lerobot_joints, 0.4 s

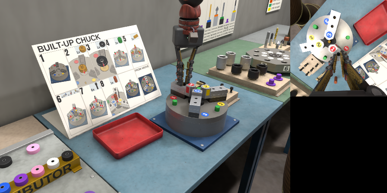R joints -26 13 32 94 0 40 53, 518 238 151, 0 0 -100, 46 89 0, 12. Torso joints 205. Camera -93 780 507, 75 -47 -47, -53 -85 1
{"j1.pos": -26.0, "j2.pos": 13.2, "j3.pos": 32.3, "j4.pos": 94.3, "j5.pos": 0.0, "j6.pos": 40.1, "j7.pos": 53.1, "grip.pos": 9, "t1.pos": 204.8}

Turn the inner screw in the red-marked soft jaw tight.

{"j1.pos": -26.1, "j2.pos": 13.2, "j3.pos": 32.4, "j4.pos": 94.2, "j5.pos": 0.1, "j6.pos": 39.7, "j7.pos": 38.6, "grip.pos": 13, "t1.pos": 204.8}
